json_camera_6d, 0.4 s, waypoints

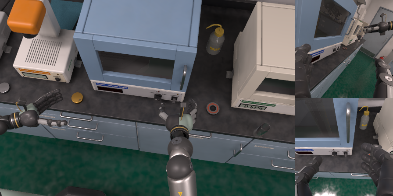R 112 32 1120, 6 -53 85, 100 5 -3, 80, tips 0 -54 145, 23 44 146, 0 44 146, -23 44 146. L -335 41 1178, 95 -26 19, 32 69 -65, 126, tips 0 76 145, 23 -74 147, 0 -74 147, -23 -74 147. Camera 1378, 0 -39 -92
{"right": {"position": [0.112, 0.032, 1.120], "rotation": [0.027, -0.847, -0.531, 0.998, 0.053, -0.034], "gripper": 0.080, "thumb": [0.000, -0.054, 0.145], "index": [0.023, 0.044, 0.146], "middle": [0.000, 0.044, 0.146], "ring": [-0.023, 0.044, 0.146]}, "left": {"position": [-0.335, 0.041, 1.178], "rotation": [-0.036, -0.672, -0.740, 0.320, 0.694, -0.645], "gripper": 0.126, "thumb": [0.000, 0.076, 0.145], "index": [0.023, -0.074, 0.147], "middle": [0.000, -0.074, 0.147], "ring": [-0.023, -0.074, 0.147]}}

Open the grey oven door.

{"right": {"position": [0.130, -0.004, 1.146], "rotation": [0.118, -0.827, -0.550, 0.989, 0.148, -0.010], "gripper": 0.049, "thumb": [0.000, -0.039, 0.145], "index": [0.023, 0.026, 0.146], "middle": [0.000, 0.026, 0.146], "ring": [-0.023, 0.026, 0.146]}, "left": {"position": [-0.335, 0.041, 1.178], "rotation": [-0.037, -0.670, -0.741, 0.319, 0.695, -0.645], "gripper": 0.126, "thumb": [0.000, 0.076, 0.145], "index": [0.023, -0.074, 0.147], "middle": [0.000, -0.074, 0.147], "ring": [-0.023, -0.074, 0.147]}}
